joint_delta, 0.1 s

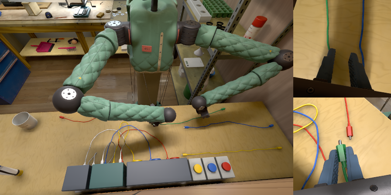R joints 93 20 -116 115 -79 95 33, 526 -40 1063, -29 -50 -82, -87 50 0, 15. L joints 95 61 -127 134 -120 100 -10, 495 392 1038, -1 57 -82, 100 2 0, 25. Torso joints 886. Base. Camera 928 -90 1909, -57 4 -82, 5 100 2

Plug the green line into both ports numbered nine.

R522549477533442515403485 L485467517497526511542500 B500500500
